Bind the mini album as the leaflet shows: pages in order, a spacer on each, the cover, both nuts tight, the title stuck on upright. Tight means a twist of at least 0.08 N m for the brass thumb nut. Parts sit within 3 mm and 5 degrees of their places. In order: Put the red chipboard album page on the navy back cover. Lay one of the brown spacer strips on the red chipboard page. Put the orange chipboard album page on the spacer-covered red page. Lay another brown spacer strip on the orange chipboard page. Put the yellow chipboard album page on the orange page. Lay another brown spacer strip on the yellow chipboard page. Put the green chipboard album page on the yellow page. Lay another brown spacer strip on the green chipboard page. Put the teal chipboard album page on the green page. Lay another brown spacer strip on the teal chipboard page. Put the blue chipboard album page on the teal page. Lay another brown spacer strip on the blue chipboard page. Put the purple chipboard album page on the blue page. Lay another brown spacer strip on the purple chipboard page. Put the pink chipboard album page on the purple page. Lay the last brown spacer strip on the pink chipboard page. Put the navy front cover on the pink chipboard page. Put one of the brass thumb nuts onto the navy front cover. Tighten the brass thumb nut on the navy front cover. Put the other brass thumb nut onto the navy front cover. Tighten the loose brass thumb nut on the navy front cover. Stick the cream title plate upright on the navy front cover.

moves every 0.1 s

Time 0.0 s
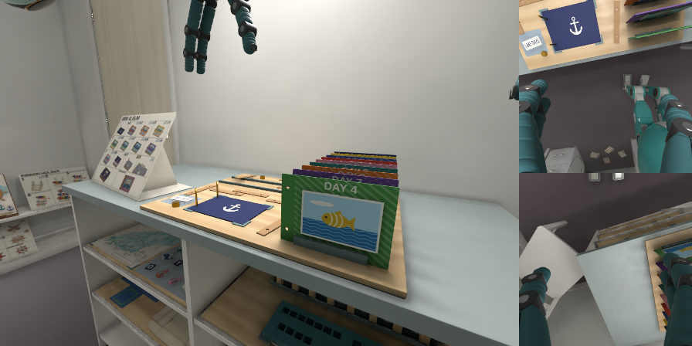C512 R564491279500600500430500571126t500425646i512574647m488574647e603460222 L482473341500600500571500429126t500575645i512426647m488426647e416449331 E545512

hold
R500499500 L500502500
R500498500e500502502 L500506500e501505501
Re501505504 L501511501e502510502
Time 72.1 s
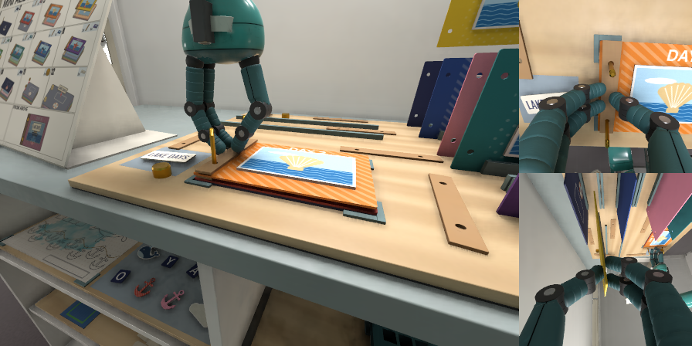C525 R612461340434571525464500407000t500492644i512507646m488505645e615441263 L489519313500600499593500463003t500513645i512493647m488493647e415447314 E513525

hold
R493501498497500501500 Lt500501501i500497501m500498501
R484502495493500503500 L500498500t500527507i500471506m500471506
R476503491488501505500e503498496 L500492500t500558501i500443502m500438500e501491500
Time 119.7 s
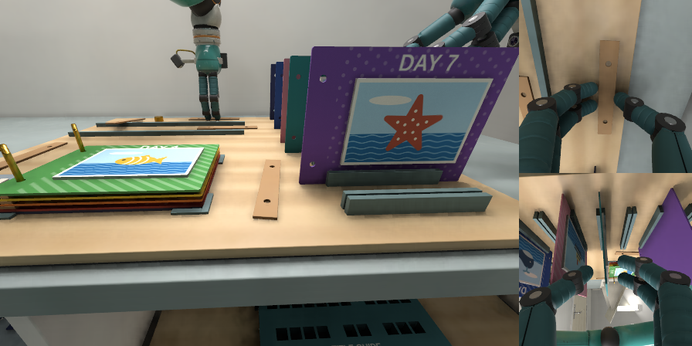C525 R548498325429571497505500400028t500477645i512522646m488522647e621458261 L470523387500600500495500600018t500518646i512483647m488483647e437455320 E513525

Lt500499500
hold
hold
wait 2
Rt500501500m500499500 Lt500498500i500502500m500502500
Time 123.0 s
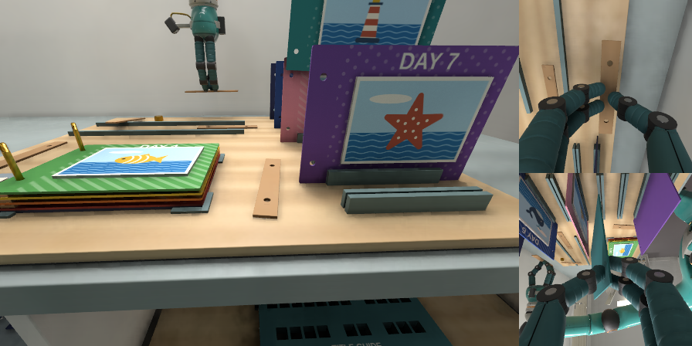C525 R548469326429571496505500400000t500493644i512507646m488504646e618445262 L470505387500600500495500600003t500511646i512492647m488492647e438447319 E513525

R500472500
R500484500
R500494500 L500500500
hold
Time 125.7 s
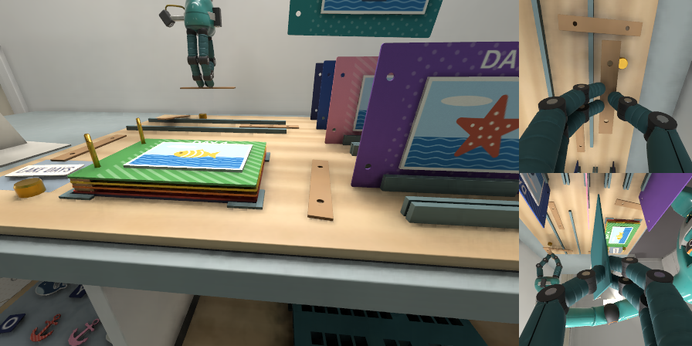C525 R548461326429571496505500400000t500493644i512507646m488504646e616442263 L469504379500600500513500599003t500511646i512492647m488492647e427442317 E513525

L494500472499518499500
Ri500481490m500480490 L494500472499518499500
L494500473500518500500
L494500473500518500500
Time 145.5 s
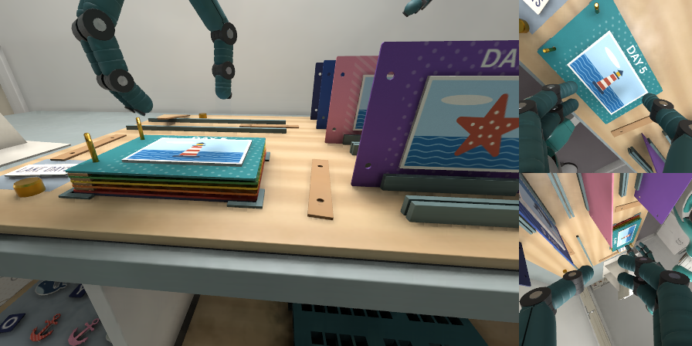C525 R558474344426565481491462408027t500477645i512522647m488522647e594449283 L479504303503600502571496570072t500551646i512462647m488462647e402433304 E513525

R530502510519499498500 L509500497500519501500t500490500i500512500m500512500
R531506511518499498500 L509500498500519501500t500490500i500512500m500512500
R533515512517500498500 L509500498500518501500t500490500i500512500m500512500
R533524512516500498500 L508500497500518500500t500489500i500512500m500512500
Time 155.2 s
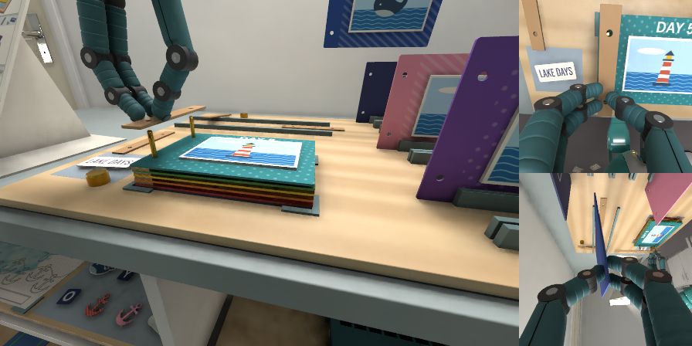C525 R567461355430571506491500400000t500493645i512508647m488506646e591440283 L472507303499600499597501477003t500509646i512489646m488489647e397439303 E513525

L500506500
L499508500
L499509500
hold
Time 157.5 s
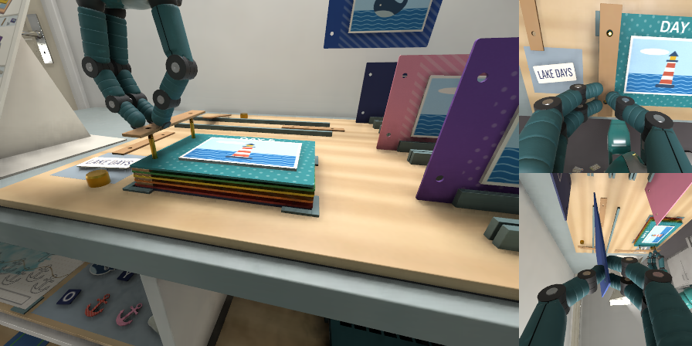C525 R567461355430571506491500400000t500493645i512508647m488506646e591440282 L471509303499600499597500477003t500509646i512489646m488489647e397439303 E513525

L500504500
L500505500
L500505500
L500503500
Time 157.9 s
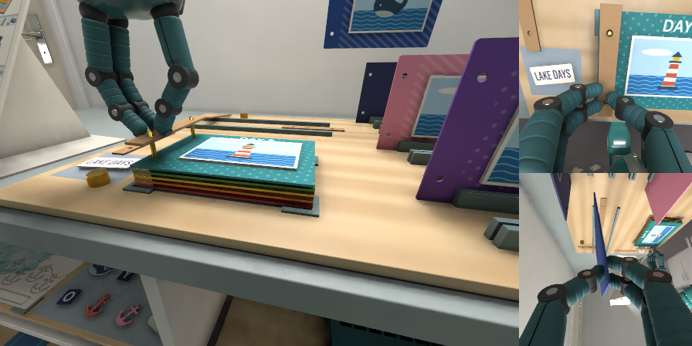C525 R567461355430571506491500400000t500493645i512508647m488506646e591440282 L471511303499600499597500477003t500509646i512489646m488489647e397440303 E513525

hold
hold
L500505500
L500510500
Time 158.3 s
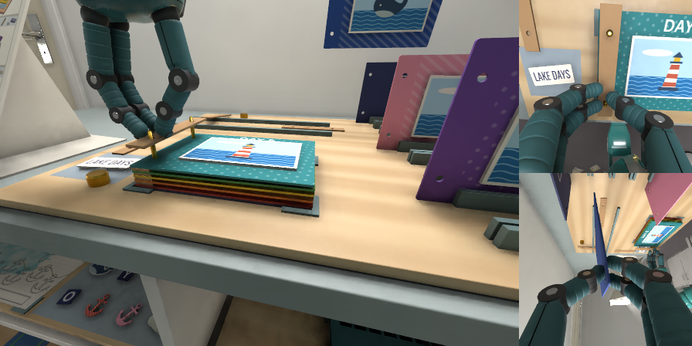C525 R567461355430571506491500400000t500493645i512508647m488506646e591440282 L471512303499600499597500477003t500509646i512489646m488489647e397441304 E513525

L499511500
L500508500
L500504500
hold
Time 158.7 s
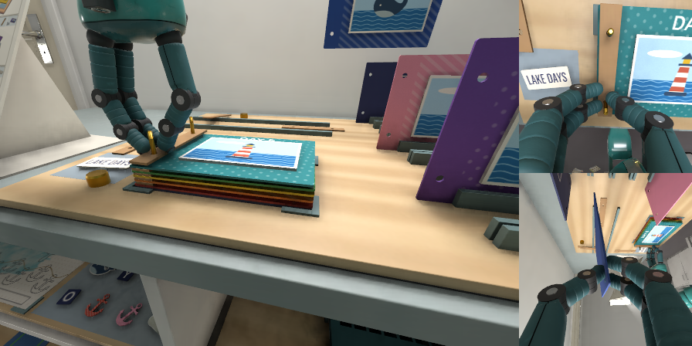C525 R567461355430571506491500400000t500493645i512508647m488506646e591440282 L471515303499600499597500477003t500509646i512489646m488489647e398442304 E513525

L500500500
hold
R500500499 Lt500494497i500504499m500505498
R497501495496501501500 Lt500512504i500487504m500488503
R494502490492502502500 L500499500t500545505i500458504m500458504
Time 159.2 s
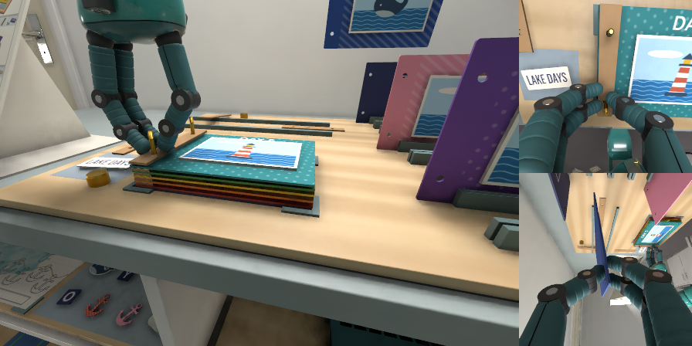C525 R567461355429571505491498400000t500493645i512508647m488506646e592440282 L471515303499600499597500477005t500510647i512487647m488488648e398442304 E513525

R490503485487503503500 L500493500t500565499i500437498m500436497
R488504480483504503500t500524486 L500484500t500554493i500451495m500451495
R487505478482504504500 L505469499500499499500t500557486i500467491m500466490
R488505477482504504500 L503456500500498500500t500523490m500484494
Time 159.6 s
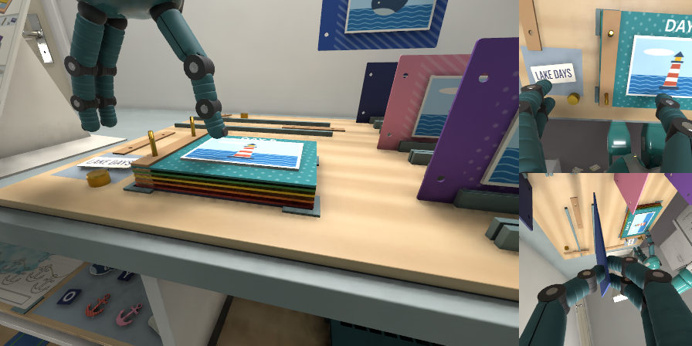C525 R562463346426567493486475404000t500493645i512508647m488506646e598442279 L471508303499600499597500478126t500575645i512427646m488428646e397439303 E513525

R486505477482504504500 L503449501499494499500t500507497
R486505477482504504500 L503448501499490498500t500499501e499479490
R487505478481504504500 L504448502499488498500t500499500e501479491
R487505478481504504500 L505448502499487498500t500499500e504481493
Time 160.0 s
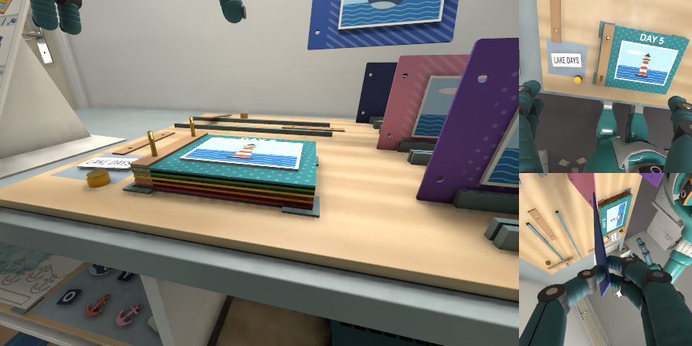C525 R556465336422559480483449416000t500493645i512508647m488506646e604445275 L473486304502600499600498490126t500582642i512420643m488419643e396431299 E513525

R485506478482504504500 L505451502499487498500
R484506479482504504500 L505457502500486498500
R479507482482503505500 L504473502499484498500
R474510485481502505500 L503488502499483498500
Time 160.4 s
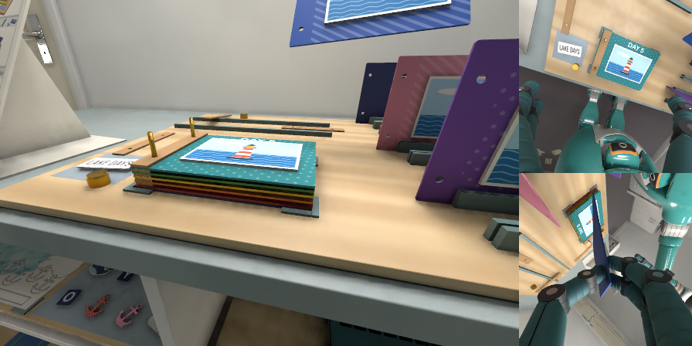C525 R548467327417547470482427434000t500493645i512508647m488506646e609449272 L475468305506600499599495512126t500582641i512420643m488419643e398425297 E513525

R470511488481501505500 L503497502499482498500
R469511489482500506500 L503500501499482497500
R469512488482501506500 L503501501500482497500
R469511487482501505500e497512504 L503500501500482498500e497496495
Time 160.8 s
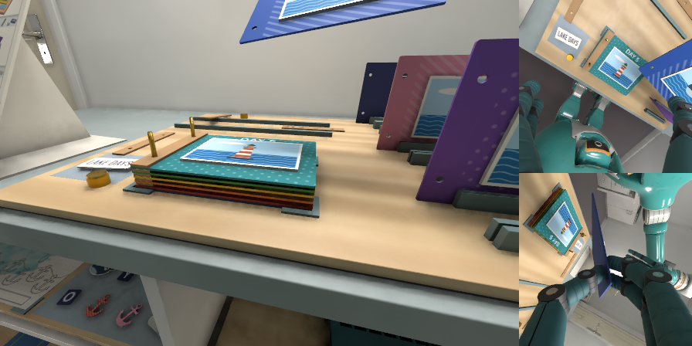C525 R535472322413530460488410457000t500493645i512508647m488506646e608455274 L476467305510600500592491539126t500582641i512420643m488419643e397425296 E513525

R469511487482501505500e496511505 L503500501499482498500
R469511488482501506500 L503500501499482497500
R469512488481501506500 L502500501499482497500
R470512488482501505500 L503500501500482497500
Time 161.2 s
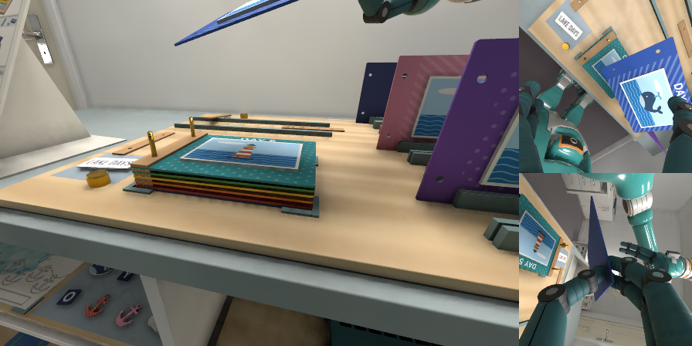C525 R521476316411511455496401484000t500493645i512507646m488506646e606461277 L478467306513599502577489562126t500582641i512420643m488419643e396424295 E513525

R475509490486501504500 L503500501500482497500
R482506493490501503500 L503501501499482497500
R491503496494500502500 L504504502499482497500
L505507502499482498500
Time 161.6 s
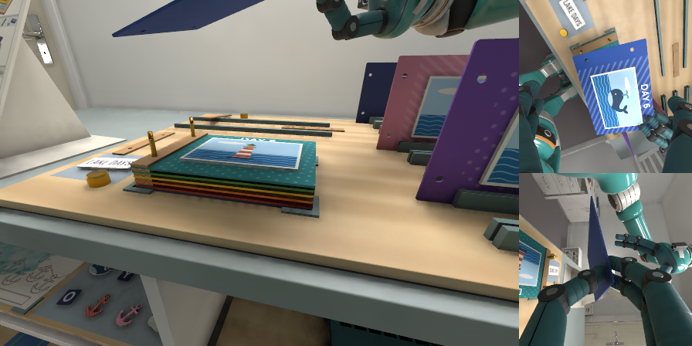C525 R513479313411500455500400500000t500493645i512507646m488506646e604467278 L479468306517598505557486581126t500582641i512420643m488419643e396424294 E513525

L506509502499482498500
L507510503500482497500
L506509502500485498500
L504507501500490499500e501497499
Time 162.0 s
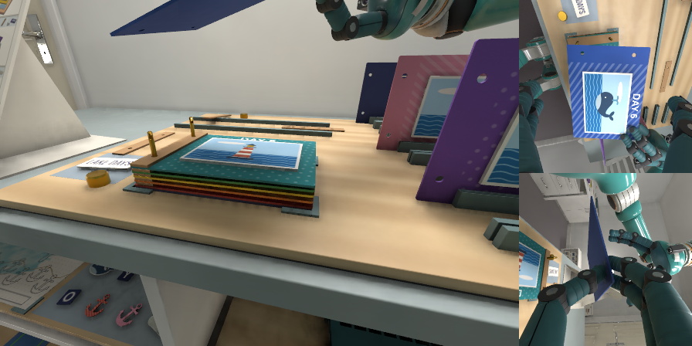C525 R513479313411500455500400500000t500493645i512507646m488506646e604467278 L482472307518598509534485593126t500582641i512420643m488419643e397424295 E513525

L502504501500495499500
hold
hold
hold
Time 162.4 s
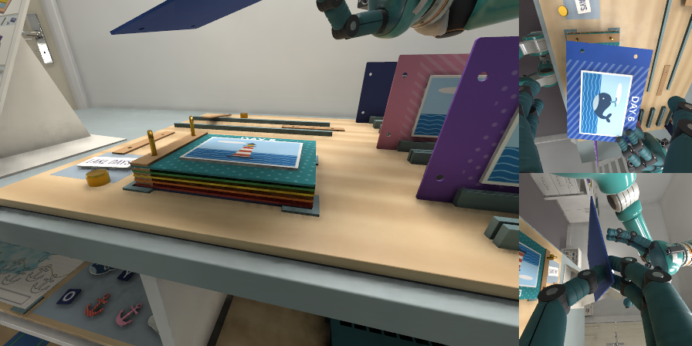C525 R513479313411500455500400500000t500493645i512507646m488506646e604466278 L482473308518598510530485594126t500582641i512420643m488419643e397423294 E513525

L501508501500502498500
L503518502500503496500
L504527503500504495500
L506531504501504495500
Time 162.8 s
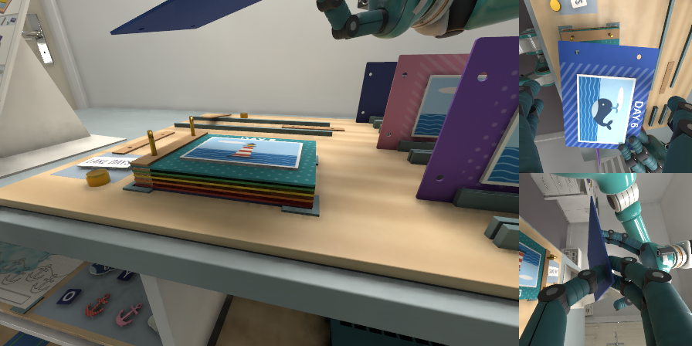C525 R513479313411500455500400500000t500493645i512507646m488506646e604466278 L484479308523597509533483593126t500582641i512420643m488419643e395426295 E513525

L506527503
L504518502
R500500500 L502509501
hold
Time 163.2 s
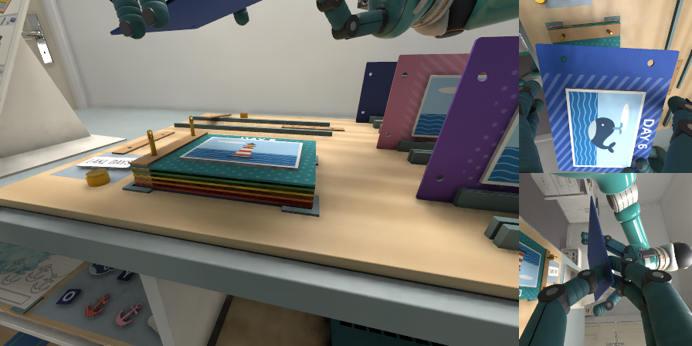C525 R513479313411500455500400500000t500493645i512507646m488506646e604466278 L486488309526596509534482592126t500582641i512420643m488419643e395430297 E513525

hold
hold
Lt500496503i500504503m500506503
hold
Lt500496503i500505503m500506503
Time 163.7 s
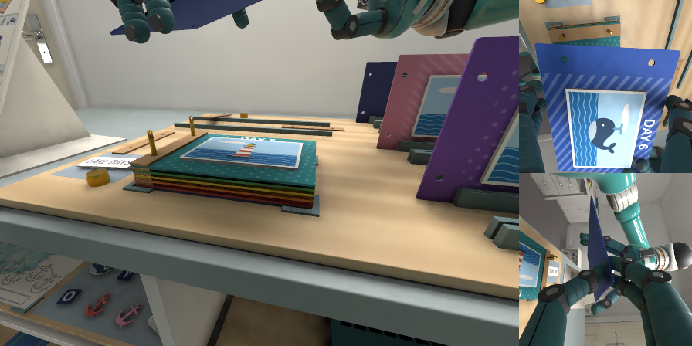C525 R513479313411500455500400500000t500493645i512507646m488506646e604467278 L486488309526596509534482592126t500578644i512422645m488424645e395430297 E513525

Lt500496502i500507502m500505502
Lt500496501i500507501m500504501
Lt500496501m500506501
Lt500497500i500505500m500505500
Lt500502500i500501500m500502500
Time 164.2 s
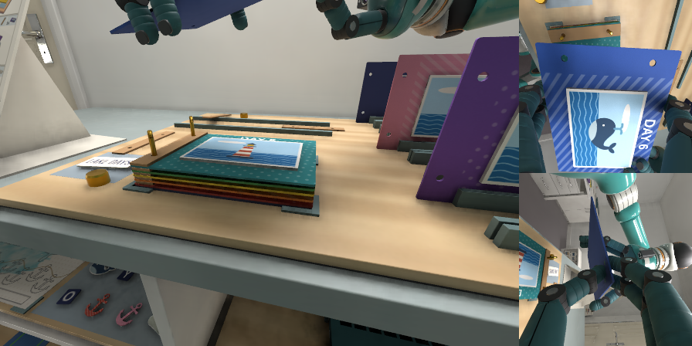C525 R513479313411500455500400500000t500493645i512507646m488506646e604467278 L486488309526596509534482592126t500574645i512430646m488430647e395430297 E513525

Lt500497502i500504501m500502501
Lt500491504i500506502m500505502
Lt500486505i500509503m500508503
Lt500488504m500509503
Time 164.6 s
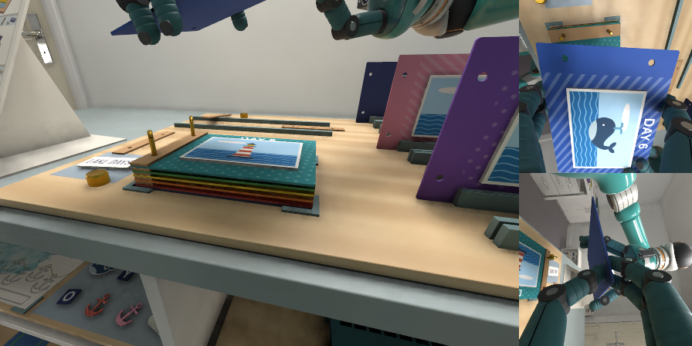C525 R513479313411500455500400500000t500493645i512507646m488506646e604467278 L486488309526596509534482592125t500573647i512431647m488431647e395430297 E513525

Lt500489503i500510502m500509502
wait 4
Rt500512494i500487494m500492497
Rt500501500i500499500m500499500
Rt500499500i500501500m500501500
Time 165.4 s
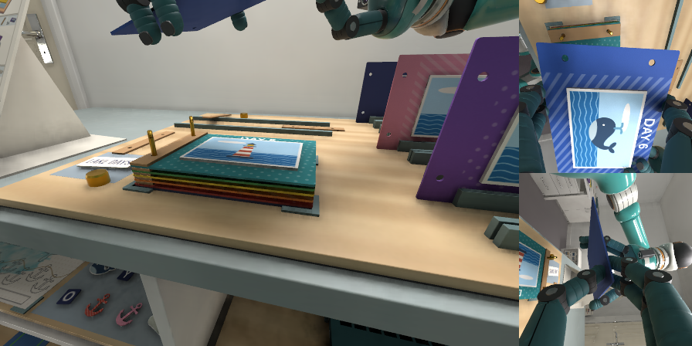C525 R513479313411500455500400500000t500492645i512508647m488506646e604467278 L486488309526596509534482592124t500573646i512432647m488432647e395430297 E513525

Rt500498500i500502500m500503500
Rt500497499i500503499m500504499
Rt500492500i500508500m500508500
Rt500486500i500514499m500512500
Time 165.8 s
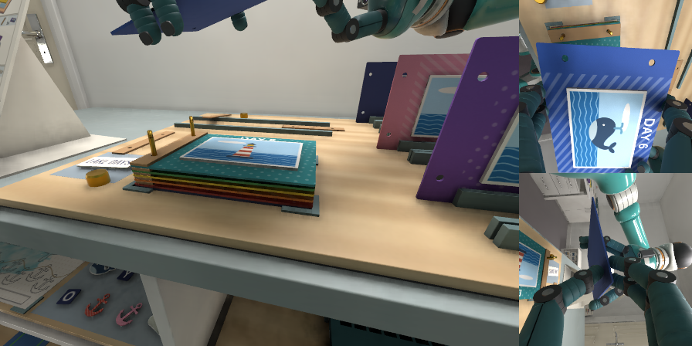C525 R513479313411500455500400500007t500488645i512512647m488511646e604467278 L486488309526596509534482592124t500573646i512432647m488432647e395430297 E513525

Rt500489500i500510500
Rt500494500m500507501
hold
hold
